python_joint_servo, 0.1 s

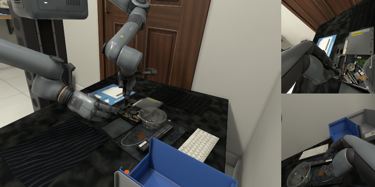R joints 28 62 -70 110 143 27 -8, 515 -104 642, 30 81 -50, 94 -34 1, 8, tips 17 29 123, 25 64 125, 6 44 75, -13 40 67. L joints 66 20 -88 75 91 -103 -156, 455 57 621, -8 -2 -100, 70 -71 -4, 8, tips 16 -34 123, 24 -57 124, 6 -59 124, -14 -43 56. Torso joints 526. Base. Camera 883 -468 960, -50 74 -44, 81 59 7
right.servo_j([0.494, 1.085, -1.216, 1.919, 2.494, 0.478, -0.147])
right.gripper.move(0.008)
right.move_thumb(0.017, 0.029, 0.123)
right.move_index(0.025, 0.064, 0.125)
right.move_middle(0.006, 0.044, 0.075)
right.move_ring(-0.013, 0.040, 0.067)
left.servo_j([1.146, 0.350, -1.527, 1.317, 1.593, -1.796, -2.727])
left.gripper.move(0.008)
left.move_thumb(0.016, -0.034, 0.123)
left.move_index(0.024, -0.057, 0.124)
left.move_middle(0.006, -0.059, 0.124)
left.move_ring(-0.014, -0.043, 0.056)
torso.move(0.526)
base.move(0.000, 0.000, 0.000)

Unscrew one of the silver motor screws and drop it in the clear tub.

right.move_index(0.025, 0.063, 0.125)
right.move_middle(0.006, 0.044, 0.074)
left.servo_j([1.144, 0.346, -1.529, 1.311, 1.591, -1.794, -2.730])
left.gripper.move(0.000)
left.move_thumb(0.021, -0.069, 0.106)
left.move_index(0.023, -0.039, 0.115)
left.move_middle(0.006, -0.039, 0.112)
left.move_ring(-0.013, -0.042, 0.057)
